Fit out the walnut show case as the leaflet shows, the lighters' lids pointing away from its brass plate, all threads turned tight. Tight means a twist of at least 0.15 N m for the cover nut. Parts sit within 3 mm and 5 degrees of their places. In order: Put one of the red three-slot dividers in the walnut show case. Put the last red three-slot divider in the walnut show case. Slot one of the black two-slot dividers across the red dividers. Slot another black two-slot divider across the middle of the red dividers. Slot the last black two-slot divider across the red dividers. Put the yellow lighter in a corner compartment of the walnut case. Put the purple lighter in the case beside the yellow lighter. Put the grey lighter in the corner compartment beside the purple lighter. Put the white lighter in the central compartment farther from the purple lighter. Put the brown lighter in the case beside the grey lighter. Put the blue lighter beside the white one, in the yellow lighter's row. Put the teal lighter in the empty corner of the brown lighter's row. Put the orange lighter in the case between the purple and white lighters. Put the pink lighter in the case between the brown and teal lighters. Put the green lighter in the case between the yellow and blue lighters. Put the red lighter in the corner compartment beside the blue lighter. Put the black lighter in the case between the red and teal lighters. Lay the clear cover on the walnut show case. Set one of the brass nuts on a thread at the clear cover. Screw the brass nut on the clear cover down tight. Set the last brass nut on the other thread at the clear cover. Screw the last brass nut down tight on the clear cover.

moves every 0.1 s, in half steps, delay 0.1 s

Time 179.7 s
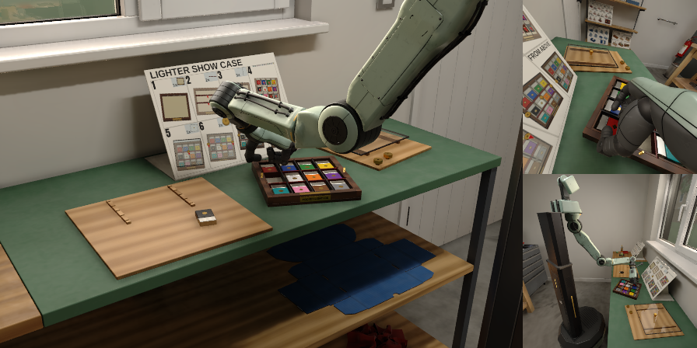C523 R507645612492592537598501519024t522527629i522586630m508553589r487548580e545589522

R500450500e500460500
R500458500e500462500
R500472500e500462500
Re500474500
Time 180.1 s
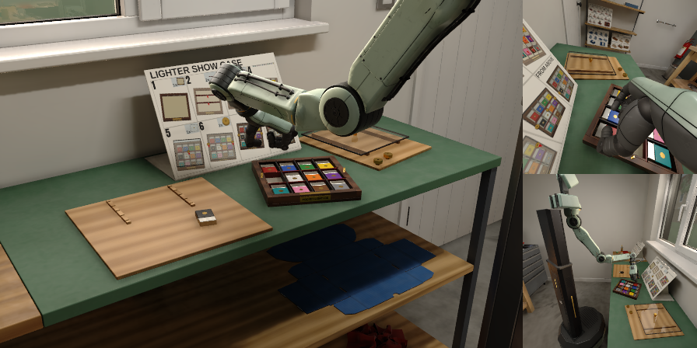C523 R507636612492593537598501519024t522527629i522586630m508553589r487548580e545580522

hold
hold
hold
hold
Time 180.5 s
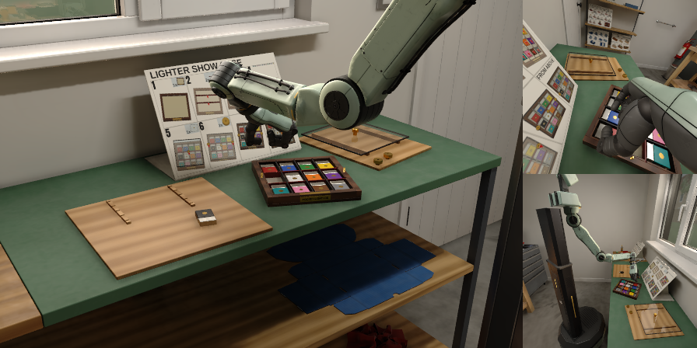C523 R507636612492593537598501519024t522527629i522586630m508553589r487548580e545579522

R485496496502482504500
R467496494507462505500
R448494490509442509500
R434492489510428515500
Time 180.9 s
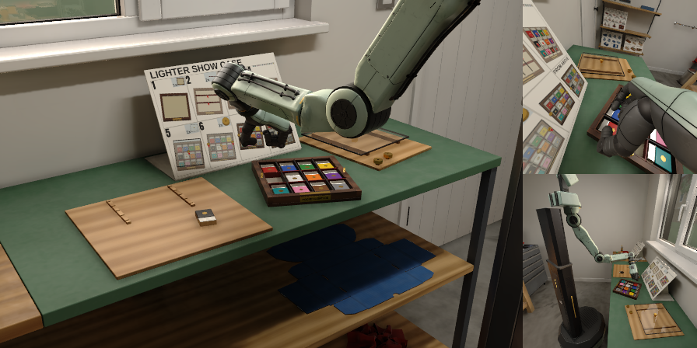C523 R500635611479591536590503544024t522527629i522586630m508553589r487548580e550584516

R430490490508422517500
R431490492506422517500
R430492488504424518500
R429494482502428518500
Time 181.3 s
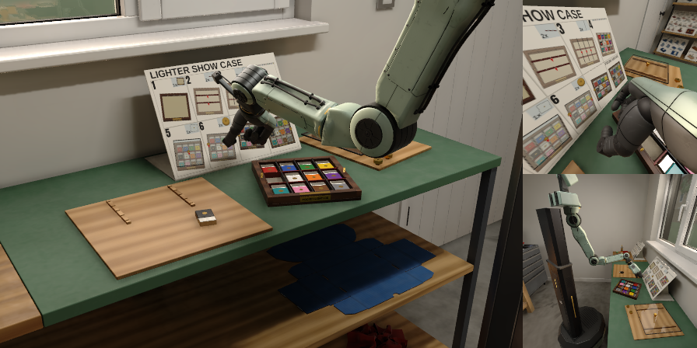C523 R481633607449585515544510589024t522527629i522586630m508553589r487548580e560589509

R429494460500440516500
R425496430500452514500
R439502404501478508500
R463508389502508502500
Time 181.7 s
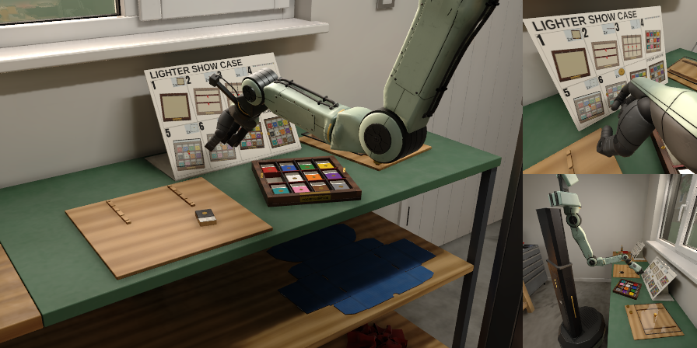C523 R467633590442581502520512597024t522527629i522586630m508553589r487548580e563590504

R481508391502530496500
R495510402501540494500
R502512409501546492500
R506514411499554488500
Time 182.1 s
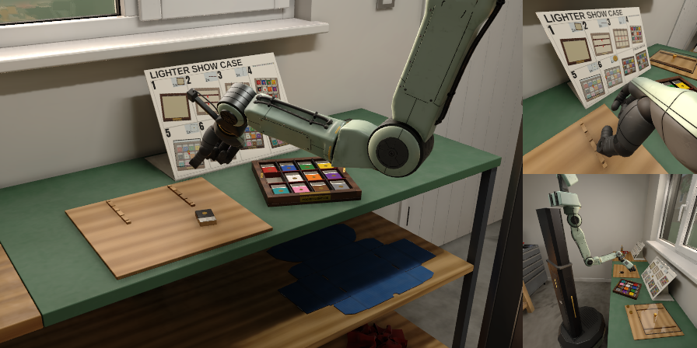C523 R466635572448583518545509589024t522527629i522586630m508553589r487548580e563592495

R508514409496560486500
R509516404496562486500
R511518400494566487500
R511520404492564485500
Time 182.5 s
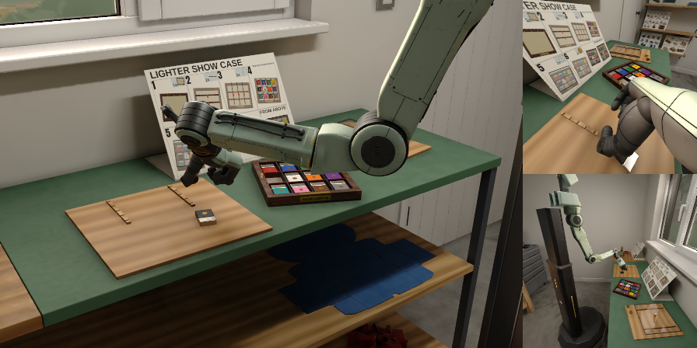C523 R470639552468587537581505559024t522527629i522586630m508553589r487548580e549588492

R510526414492560485500
R509530439493544489500
R505532471493522495500
R503524494
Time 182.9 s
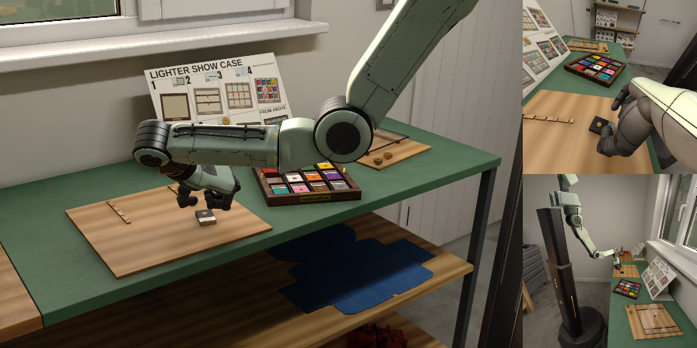C523 R472645538487590541595500530024t522527629i522586630m508553589r487548580e536582491

R502510500
hold
hold
R498516500
